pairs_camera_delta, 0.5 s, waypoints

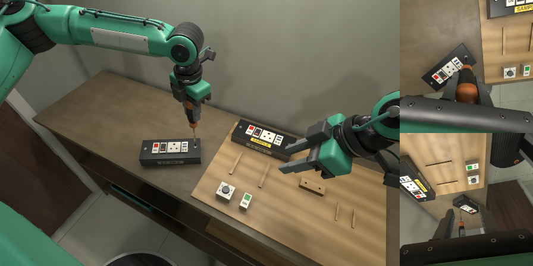R 193 55 458, -46 35 82, -49 67 -56, 46. L -22 -56 616, 5 65 75, 67 54 -51, 29. Base. Camera 635, -4 -65 -76

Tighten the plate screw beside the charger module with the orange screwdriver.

R: position x=+0 y=+1 z=+0 rotation rx=+0.0 ry=+0.1 rz=-0.1 | L: position x=+0 y=-2 z=+0 rotation rx=-2.7 ry=-39.9 rz=-45.9 grip=-10 | base forward=+1 left=+0 turn_left=+0.0
